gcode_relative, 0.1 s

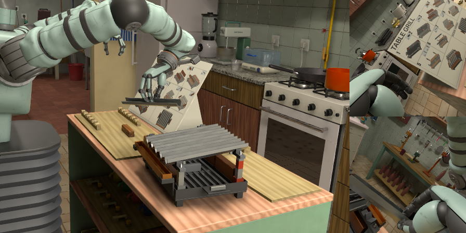R 394 -313 1070, -13 -22 -97, -97 -18 18, 0, tips 11 34 104, 16 43 104, 3 46 103. L 509 370 1117, 0 -1 -100, -90 44 0, 40, tips 13 -13 104, 18 -65 105, 3 -66 105. Base. Camera -73 -1350 1340, 44 86 -27, 89 -45 4

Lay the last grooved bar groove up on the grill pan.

T1 G91 G1 X3.5 Y-3.2 Z-1.4 A-1.1 B1.6 C3.5 S0.0
T2 G91 G1 X0.0 Y0.0 Z0.0 A0.0 B0.0 C0.0 S39.9
